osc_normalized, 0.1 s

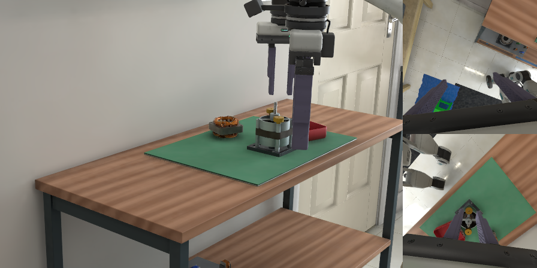R 449 -141 981, 0 0 -100, 99 13 0, 34. L 408 447 1045, 0 0 -100, 0 -100 0, 128. Base. Camera 432 1514 1343, 12 -95 -28, -99 -13 2

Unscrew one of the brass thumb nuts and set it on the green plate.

[-0.001, -0.029, -0.037, 0.001, -0.001, -0.255, 0.47, 0.000, 0.000, 0.000, 0.000, 0.000, 0.000, -1.00, 0.000, 0.000, 0.000]
